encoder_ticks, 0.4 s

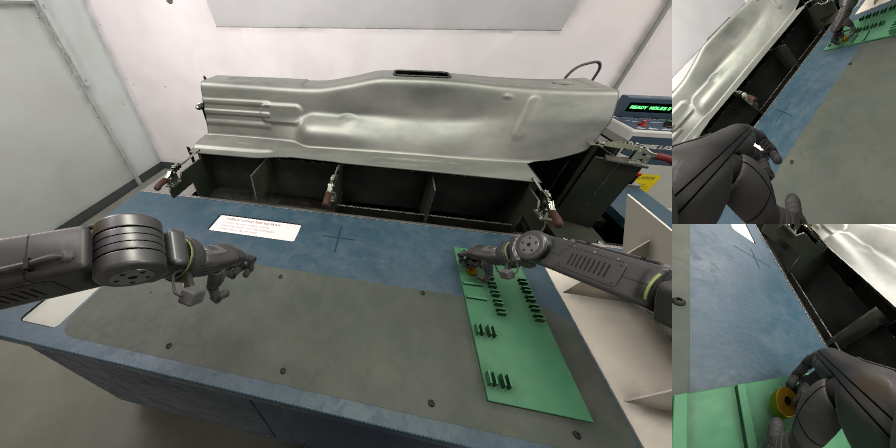R joints 80 57 -109 68 120 -30 -37, 596 -379 763, 0 0 -100, 87 49 0, 22, tips 13 16 91, 13 64 92, 6 36 62, -8 34 55, -18 33 50. L joints 110 71 -111 136 68 -55 43, 425 185 936, 0 1 -100, -87 50 1, 22, tips 14 -15 91, 14 -64 91, 5 -37 63, -8 -34 55, -18 -33 50. Torso joints 651. Base. Head 0 40. Camera 138 0 1330, 76 0 -65, 0 -100 0
2961,2702,812,2818,3413,1706,1622,22,13,16,91,13,64,92,6,36,62,-8,34,55,-18,33,50,3296,2853,788,3599,2824,1422,2540,22,14,-15,91,14,-64,91,5,-37,63,-8,-34,55,-18,-33,50,651,0,0,2048,2048,2504

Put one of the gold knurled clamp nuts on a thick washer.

2961,2702,812,2818,3412,1706,1622,12,14,22,91,14,55,92,6,37,61,-8,34,55,-18,33,50,3296,2853,788,3598,2824,1422,2540,22,14,-15,91,14,-64,91,5,-37,63,-9,-34,55,-17,-33,50,651,0,0,2048,2050,2504
